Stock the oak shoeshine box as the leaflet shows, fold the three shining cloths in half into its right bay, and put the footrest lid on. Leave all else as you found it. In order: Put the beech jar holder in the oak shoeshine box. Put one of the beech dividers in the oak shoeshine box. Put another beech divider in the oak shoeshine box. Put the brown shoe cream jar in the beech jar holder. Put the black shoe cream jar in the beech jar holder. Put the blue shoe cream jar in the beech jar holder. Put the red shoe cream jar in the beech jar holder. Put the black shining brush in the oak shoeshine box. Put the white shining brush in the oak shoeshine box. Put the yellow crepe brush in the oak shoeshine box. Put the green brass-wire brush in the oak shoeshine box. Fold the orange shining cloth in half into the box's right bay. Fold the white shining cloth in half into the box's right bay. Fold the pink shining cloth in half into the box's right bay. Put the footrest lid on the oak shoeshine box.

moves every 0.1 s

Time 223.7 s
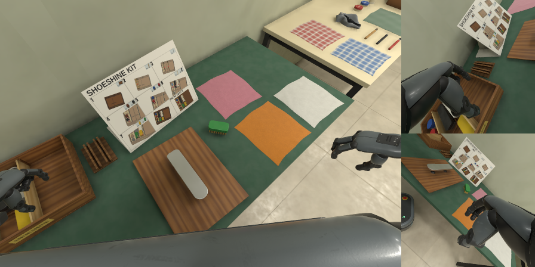C559 R607630307500600500423500563051t517512624i527580625m506580625r487540566e603593211 L386636288500600500510500401045t516496623i527412625m506456575r487460566e421600183 E494558

L534503539501504500500
L534503538501504500500e496519528
L534503537500503500500
L534504537500503500500
L534504536500504500500
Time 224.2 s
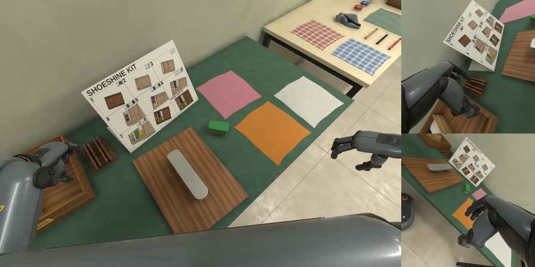C559 R607630307500600500423500563051t517512624i527580625m506580625r487540566e603593211 L404638309500600500503500400045t516496623i527412625m506456575r487460566e417609199 E494558

R500500499 L534504535501504500500
L536504534501504500500
L537504533500503499500
L539504531500503499500
L541505529501503500500
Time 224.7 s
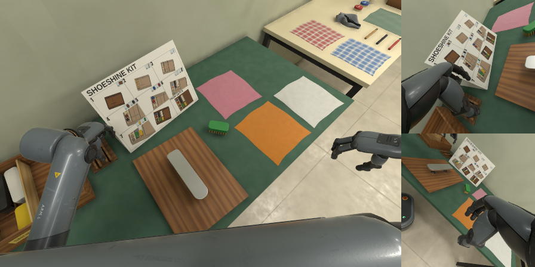C559 R607630307500600500423500563051t517512624i527580625m506580625r487540566e603593211 L424640327500600499497499400045t516496623i527412625m506456575r487460566e418616217 E494558

L543505527501504500500
L544505525500504500500
L544505524500503499500e518508528
L545506523500503499500
L546507522500503500500
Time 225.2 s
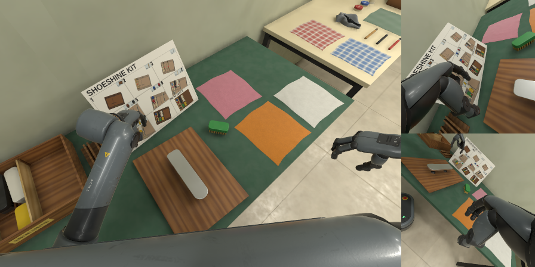C559 R607630307500600500423500563051t517512624i527580625m506580625r487540566e603593211 L448643340500600499490499401045t516496623i527412625m506456575r487460566e426620233 E494558

L547507522501503500500
L548507522501504499500e505498529
L546507521500504499500e501496532
L544508522500503500500e500494534
L545508522501502499500e500492536
